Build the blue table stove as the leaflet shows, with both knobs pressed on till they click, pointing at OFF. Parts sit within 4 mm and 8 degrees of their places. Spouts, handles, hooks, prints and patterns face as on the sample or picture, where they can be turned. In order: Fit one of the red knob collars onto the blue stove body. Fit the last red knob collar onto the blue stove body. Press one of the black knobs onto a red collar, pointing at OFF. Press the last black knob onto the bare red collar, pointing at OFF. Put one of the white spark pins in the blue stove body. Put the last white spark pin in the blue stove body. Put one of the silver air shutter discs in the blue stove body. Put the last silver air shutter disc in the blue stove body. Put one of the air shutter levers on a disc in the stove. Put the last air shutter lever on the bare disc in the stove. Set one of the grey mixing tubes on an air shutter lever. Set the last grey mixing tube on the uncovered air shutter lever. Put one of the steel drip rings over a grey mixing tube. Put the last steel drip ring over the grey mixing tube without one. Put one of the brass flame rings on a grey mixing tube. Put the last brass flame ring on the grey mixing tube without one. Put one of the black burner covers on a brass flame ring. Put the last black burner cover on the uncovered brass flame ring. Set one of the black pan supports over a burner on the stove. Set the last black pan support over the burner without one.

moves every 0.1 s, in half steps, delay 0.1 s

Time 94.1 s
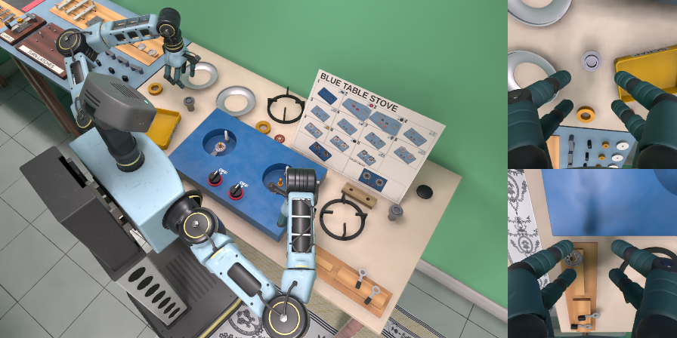C558 R526753359500600501558499581039t519473631i519527631m481527631r481473631e508712282 L434737493500600499452499412045t519531631i519470631m481470631r481530631e361697485

R514562442
R505546469
hold
hold
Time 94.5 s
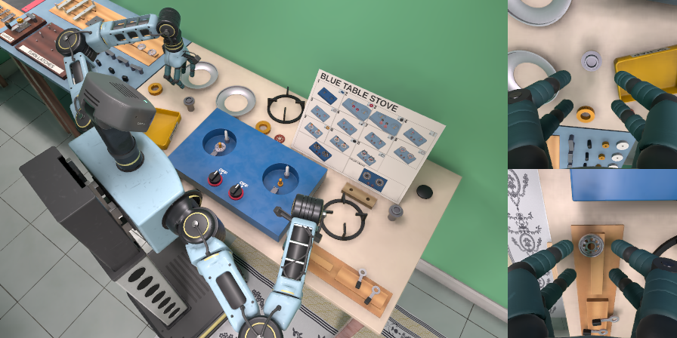C558 R528762350499600500559500581039t519473631i519527631m481527631r481473631e501714277 L434737493500600499452499412045t519531631i519470631m481470631r481530631e361697485

hold
R501504498
R501506498t500503500i500497500m500497500r500503500
R501516498i500495499m500495499r500506499
R501530498i500497500m500497500r500503500
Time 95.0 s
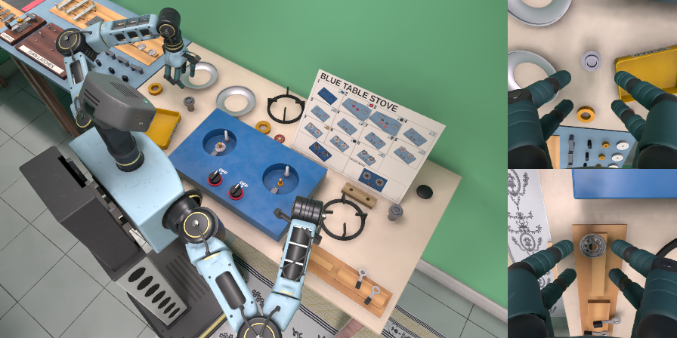C558 R528763350500600500559500581037t519474631i519527631m481526631r481474631e501714277 L434737493500600500452499412045t519531631i519470631m481470631r481530631e361697485

R501540498t500503499i500496499m500496499r500505499
R501544498499500498500t499500500i500501500m500501500r500499500
R501534498t500500501i500500501m500500501r500499500
Rt500499501m500501501
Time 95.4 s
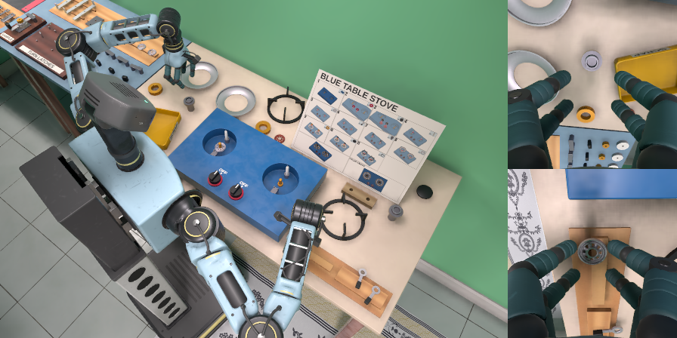C558 R528769350500600500559500581031t518476631i519524630m481523630r481477631e501713277 L434737493500600500452499412045t519531631i519470631m481470631r481530631e361697485

R499508498500500500500
hold
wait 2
R501506496t500506500i500494500m500494500r500504501
R501508496
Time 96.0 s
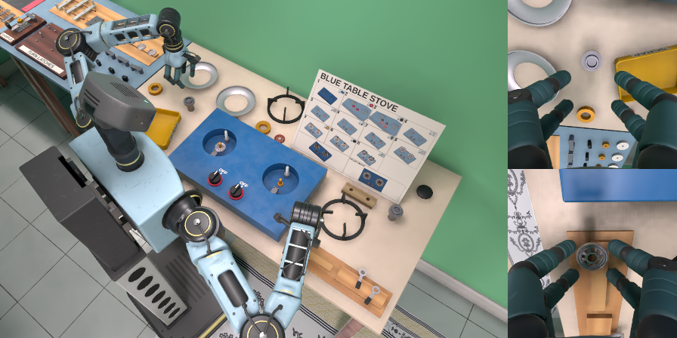C558 R528770350500600499559500581032t519476631i519524631m481524631r481476631e501713278 L434737493500600500452499412045t519531631i519470631m481470631r481530631e361697485

R501508496t500506500i500494500r500505500
Rt500506500i500494500m500494500r500506500
Rt500506500i500499500m500494500r500506500
Rt500506500m500494500r500506500
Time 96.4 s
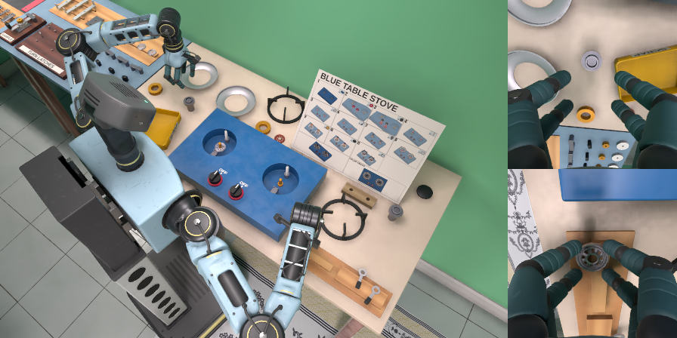C558 R528771350500600500559500581019t519484631i519519632m481517631r481482631e501713277 L434737493500600500452499412045t519531631i519470631m481470631r481530631e361697485

Rt500506500m500494500r500506500
Rt500506500m500494500r500506500
Rt500506499m500494499r500506499
Rt500501499m500498499r500506499
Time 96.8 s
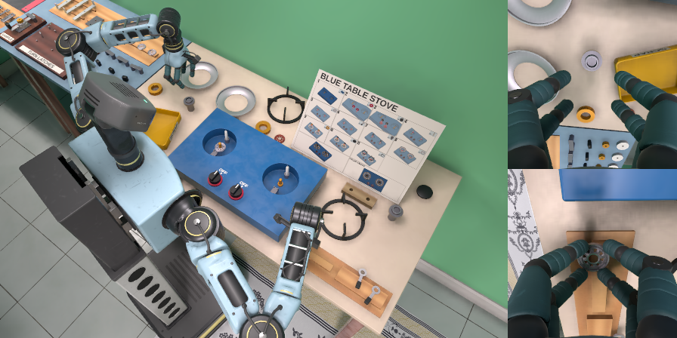C558 R528771350500600499559500581013t519489632i519519632m481513632r481488632e501713277 L434737493500600500452499412045t519531631i519470631m481470631r481530631e361697485

Rr500506500
Rt499505498i500494498m500492497r500505498 L501500498
Rt499508497i500489496m500487495r500509495
Rt499511496i500486495m500483493r500513493
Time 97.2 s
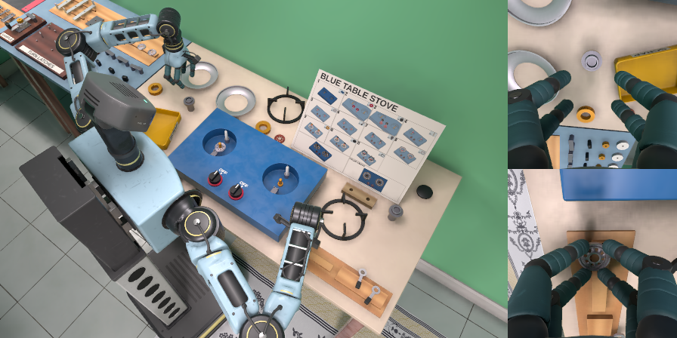C558 R528771350500600499559500581010t519490631i519517631m481514632r481491632e501713277 L434737493500600500452499412045t519531631i519470631m481470631r481530631e361697485

hold
R499500498
R499482498
R500456500
